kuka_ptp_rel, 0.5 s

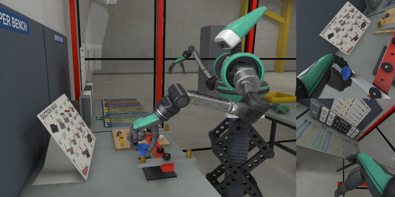R joints 17 55 38 114 63 -111 0, 377 -481 304, 0 0 -100, 100 0 0, 96, tips 15 -12 123, 21 106 124, 4 106 125, -13 107 122, -28 104 102. L joints 0 67 31 70 81 -72 -40, 422 662 147, 6 3 -100, -99 12 -6, 31, tips 16 -23 124, 24 -70 126, 6 -68 125, -10 -43 56, -22 -42 51. Torso joints 312. Base. Camera 279 1348 463, 18 -96 -20, -98 -18 1

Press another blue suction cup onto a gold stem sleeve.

R: PTP_REL {A1 -0.04, A2 -0.03, A3 0.07, A4 -0.09, A5 -0.02, A6 0.03, A7 -0.12}
L: PTP_REL {A1 -0.13, A2 -0.03, A3 0.14, A4 0.20, A5 -0.08, A6 -0.03, A7 0.13}
L: GRIP(51.5)
L: SET_thumb({thumb_x 0.0, thumb_y 9.7, thumb_z 0.9})
L: SET_index({index_x -0.6, index_y -10.1, index_z -0.7})
L: SET_middle({middle_x 0.0, middle_y -10.5, middle_z 0.0})
L: SET_ring({ring_x 0.2, ring_y 2.5, ring_z 7.0})
L: SET_little({little_x -0.6, little_y 1.4, little_z 4.9})
